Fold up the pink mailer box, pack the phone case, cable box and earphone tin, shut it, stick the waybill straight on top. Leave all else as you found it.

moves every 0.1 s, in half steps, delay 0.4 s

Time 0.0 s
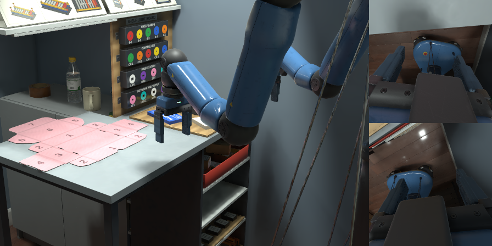C519 R578632684500600500575500566094e612592614 L493632592500600500575500566094e535598528

hold
R500494500 L500494500
R500480500e500482500 L500480500e500482500
R500464500e500464500 L500464500e500464500
R501452499e500456500 L500454500e500456500
R501450499e499458501 L501450499e499458501
R500454500e499458501 L501452499e499460501
R500460500e500460500 L500458500e500460500
R500468500e501462499 L500468500e501462499
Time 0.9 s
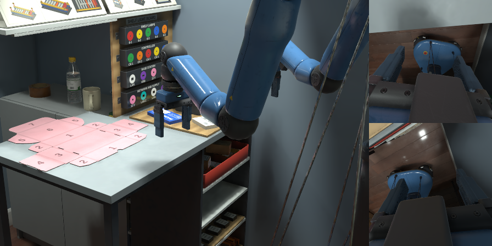C519 R578623684500600500575500566094e612586615 L493623592500600500575500566094e535592529

R500482500e501470496 L500482500e503470497
hold
hold
hold
hold
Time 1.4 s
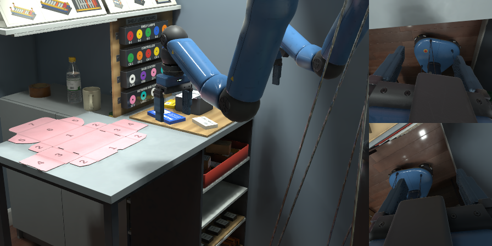C519 R578615684500600500575500566094e612576615 L493615592500600500575500566094e535582529

hold
B502502501
B506506505
R499498499 B511512511
B516518516
B521524520
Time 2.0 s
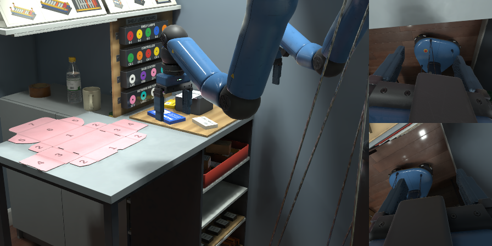C519 R577615684500600500575500566094e612576615 L493615592500600500575500566094e534581528

B525529523
B528532527
B530534529
B531535530
B532536530
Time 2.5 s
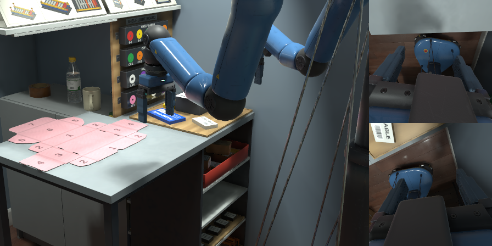C519 R553615682500600500570500571094e592576615 L475615585500600500570500571094e520581524

B531536531
B529534529
B527531527
B525527524
B521523520
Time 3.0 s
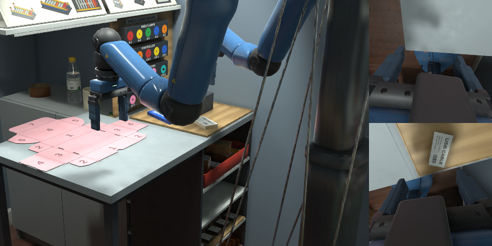C519 R509615674500600500562500579094e555576612 L443615569500600500562500579094e495581513

B516518515
B510512510
B505505505
hold
hold
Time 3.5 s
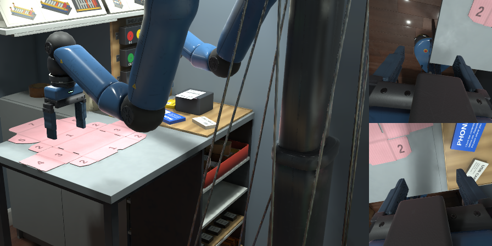C519 R477615665500600500555500584094e529576607 L420615554500600500555500584094e477581504

hold
hold
hold
hold
hold
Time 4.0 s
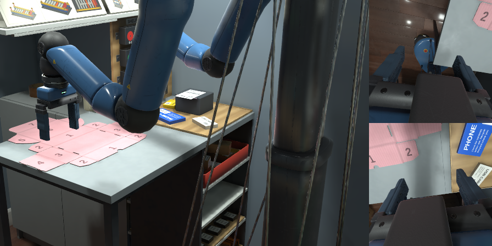C519 R475615664500600500554500584094e527576607 L419614553500600500554500584094e476581503

hold
hold
R478518498508500514460 L511508540506500510500
R450538494517500527460 L517516580514500520500
R442544491519500530460 L520520592515500522500
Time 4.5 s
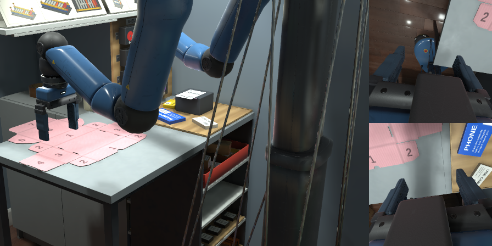C519 R474615664500600500554500584094e526576607 L418615553500600500554500584094e476581503

R442542491520500532500 L521520594516500523500
R443542493520500532500 L519518595516500523500
R443542493520500532500 L521518594516500523500
R443542493520500532500 L521518594516500523500
R448538493519500530500 L521518594516500523500
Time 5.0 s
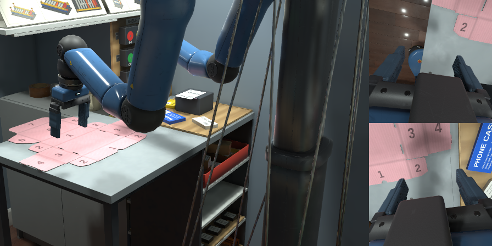C519 R463624663479597513554500584094e531579599 L422619572484598510554500584094e480582505

R468522495514500520460 L519516595516502523500
R489508497504500507460 L519516595516502523500
R498500501501500502460 L514520593515500522500
R500500500500500500460 L503524590513500515500
R500500500 L477534577506500506500
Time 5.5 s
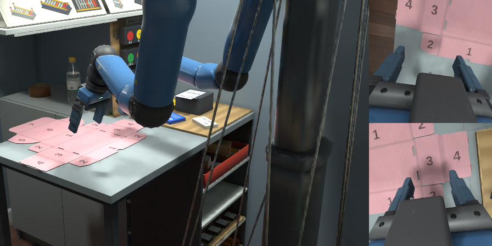C519 R450634661456585529554500584047e536582592 L428625600461589524554501584094e483580512

L457540559499500498500
L465526531
L486508508501502497500
hold
L501496497500500500500
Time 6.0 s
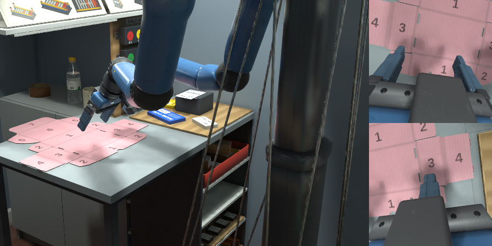C519 R450634661456585529554500584000e536582592 L424633620454584528554501584094e480573528

hold
R503504501 L501504502
R504534503 L504534503
R507564501 L506564503
R511576499501502502500 L508576502
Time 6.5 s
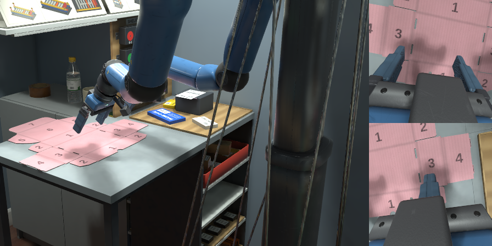C519 R450634661456585529554500584000e536582592 L423633620455585529554500584094e478572530

R511572499 L507572501
R508550498 L506548499
R502524499 L503526498
R500514500 L502516499
R499514498 L501516497
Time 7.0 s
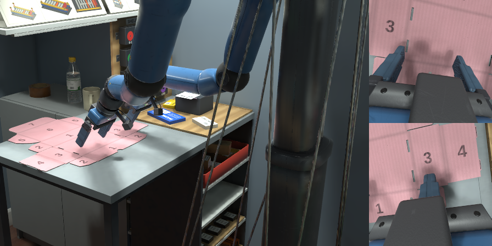C519 R452649661455585529555500584000e536582592 L425649621455585529554500584094e477568535

R501516497
hold
hold
R507514484494500494500 L507516484494500494500
R517512470492500491500 L517514470492500491500
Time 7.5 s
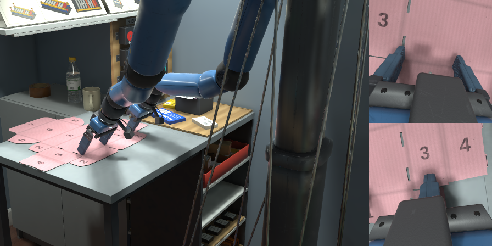C519 R452652661454584530555500584000e535582593 L425652621454584530554500584094e476566538

R525514454491498489500 L524514452491500489500
R528514443490498487500 L529514442491500489500
R531512437489498485500 L533514433489498485500
R536512434488498484500 L535514427488498484500
R538512433488500484500 L533516428488498484500
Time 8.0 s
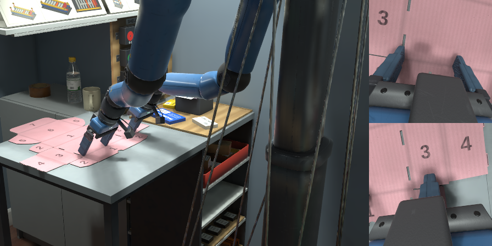C519 R454653657458586528555500584000e538583590 L428652617458587527554500584094e478571532

R536512434488500484500 L535516427487498482500
R535512432487498482500 L537514427487498482500
R537512431487498482500 L537514427488498484500
R537512431488498484500 L537514427488498484500
R538512433488498484500 L535514427488498484500
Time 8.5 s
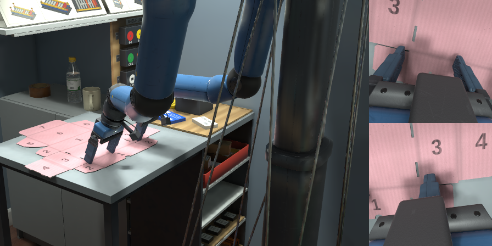C519 R462653640468593521554500584000e545585583 L436653600469593520554500584094e483579517

R536512438488498484500 L533512433489498485500
R530512444489500485500 L531512441489498485500
R527512450490500487500 L526512449490498487500
R522512458492498491500 L521512456491498489500
R517510472 L515510469
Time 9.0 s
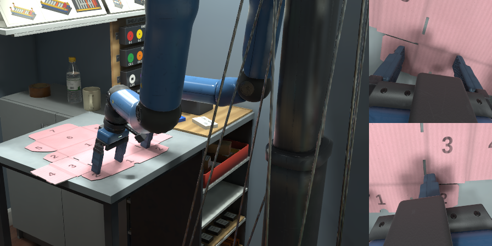C519 R471654622482598512553500585000e551585578 L446653582482598511553500585094e488583504

R508510486495500496500 L507510484
hold
hold
R486492520499504498500 L489492518496504497500
R467478546499510498500 L473478545497508499500
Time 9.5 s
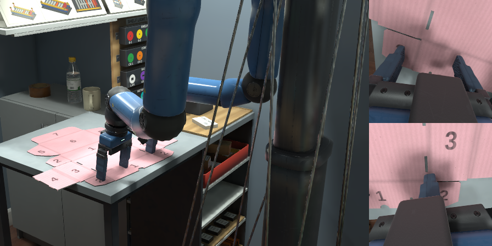C519 R474654616487599508552500585000e553586576 L449654575487599508552500586094e490584499

R448480571500514500500 L459478569500510500500
R441496579500514500500 L454494581500510500500
R439502583500514500500 L451500585500510500500
R444502575500514500500 L452502582500512500500
R467500546 L455502578500510500500
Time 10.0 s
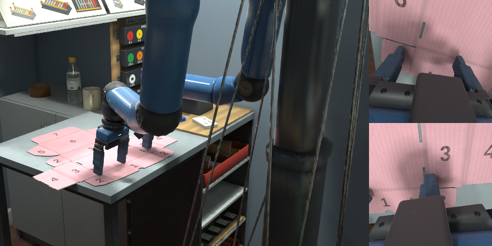C519 R466651627488599508559500581000e544585581 L443651586488599508557500582094e485582508

L458502572500510500500
L474500547
L493498516
R501498497500502500500
hold
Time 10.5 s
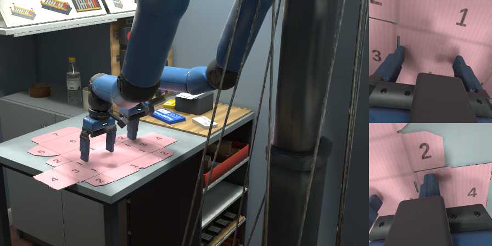C519 R456652640489599509565500576000e529581592 L431652606489599508564501577094e471568534

hold
R500510500 L500510500
R500518500 L500518500502502499500
R498518501500498500500 L499518498
R499516498 L500516496
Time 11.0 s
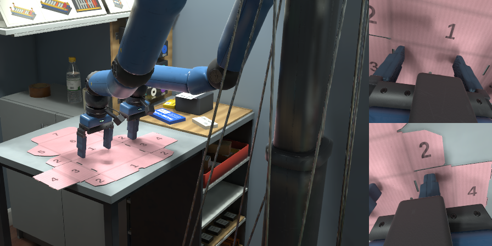C519 R457651640489599509565500576000e529581592 L430651608489599508564501576094e470565537

R498514485500496500500 L503516480500498500500
R497514470500494500500 L504516463499494498500
R497516454499492498500 L508516445499490498500
R498516444497490499500 L509516435499488498500
R499516436497488499500 L510516425498488497500
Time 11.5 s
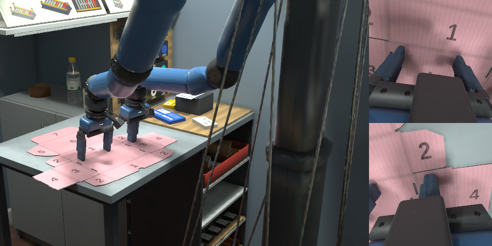C519 R456654639489599510564500577000e529580592 L430654608489599510565500576094e470565537

R497516433497488499500 L511516422498488497500
R498516435496488500500 L511516427498486497500
R498516439495488498500 L510516432498486497500
R498516448496490498500 L509516440498490497500
R499514457497494499500 L508516449498492497500
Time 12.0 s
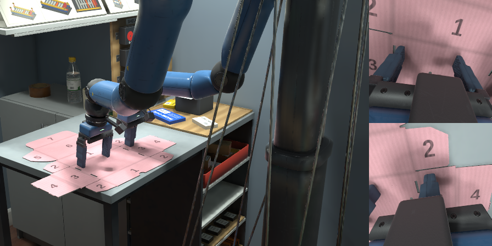C519 R455654625488599510555499583000e532582586 L432654591487599509556500583094e477577519

R499514470497496499500 L505516468
L504516482
hold
hold
hold
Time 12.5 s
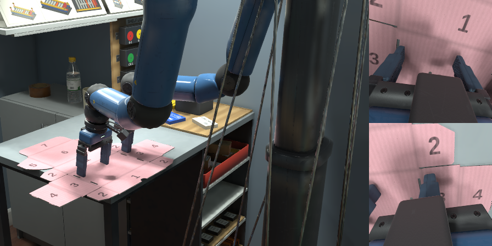C519 R454654616488599508550499587000e535583583 L434654580487599508551500586094e482581508

R521486477499502503500 L501516490
R543464458501502506500 L501518490
R555468446507502512500 L501520490499498498500
R565492436508504514500 L501522490
R570504433509506516500
R568506434509506516500
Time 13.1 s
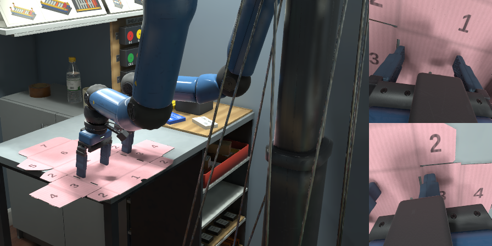C519 R457652612487599508550499587000e542585580 L434654580487599508551500586094e482581508

R568508434509504516500
R567508432509504516500
R567508432509504516500
R560516436508504514500
R537546452506504510500
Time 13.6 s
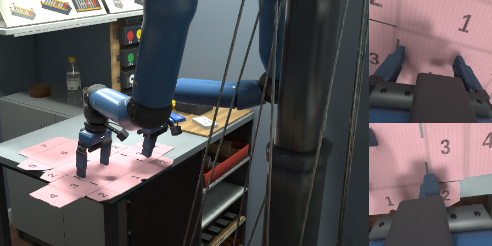C519 R476649595474595518554499584000e573584574 L434654580487599508551500586094e482581509

R506572469503502505500
R479552496
R467514514
R473482517
R484462512
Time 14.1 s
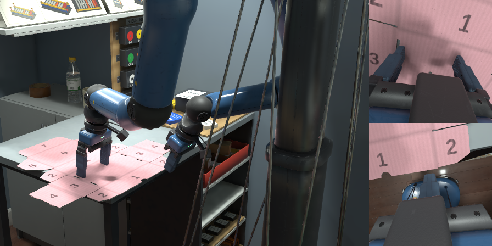C519 R491657579463589526557500582000e584580585 L434654580487599508551500586094e482581508

R484450512
R476446514
R465446520
R456452525
R450464530
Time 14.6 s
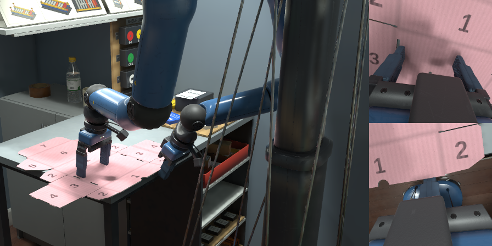C519 R486656581463589526557500582000e582581581 L434654580487599508550500586094e482581509

R446476535
R443494537498500497500
R443506537494500490500
R450520533488500484500
R458530528484500477500
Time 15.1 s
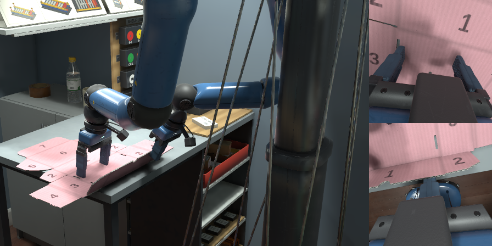C519 R477644587463589526557500582000e576583577 L433654580487599508550500587094e482581509

R470538519482500471500
R478538515483500473500
R484536512487500482500
R487534510
hold
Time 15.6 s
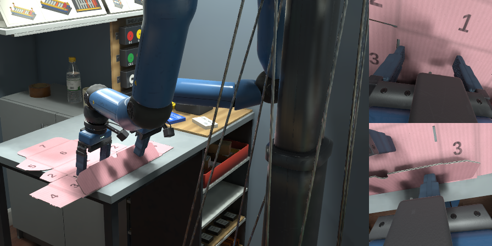C519 R465648595479597514557500582000e555585576 L433654580487599508550500587093e482581509

R491530508
hold
hold
hold
hold
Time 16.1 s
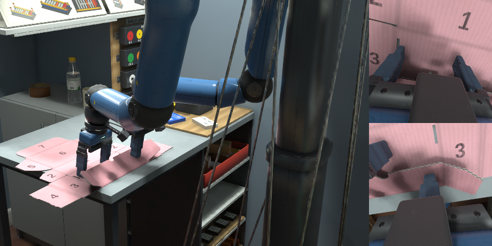C519 R464649596486599510557500582000e549585577 L434654580486599508550500586094e482581509

hold
hold
hold
hold
hold
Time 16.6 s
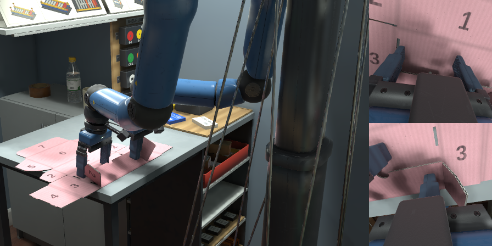C519 R463651596486599509557500582000e549585577 L434654580487599508550500586094e482581509

hold
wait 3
R498510501
R509488495502500503500
R522466485507500508500
R540464473511500515500
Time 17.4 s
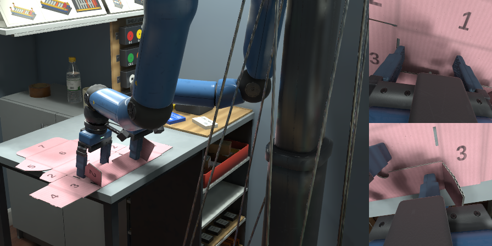C519 R463651596486599509557500582000e549585577 L434654580487599508550500586094e482581509

R552472466515500522500
R561494477506500519500
R565516493496500514500
R565526502491502512500
R559526503492500511500
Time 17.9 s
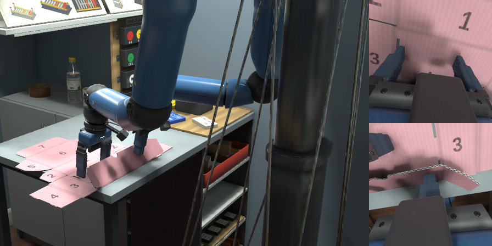C519 R471643591475595517557500582000e565585575 L434654580488599507550500586094e482581509

R535516501495500507500
R512506500
hold
hold
hold
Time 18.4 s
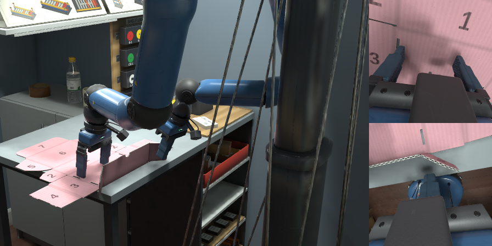C519 R487648590465593513556510582000e586580571 L434654580488599507550500586094e482581508

hold
R495502503
hold
R494502501
hold
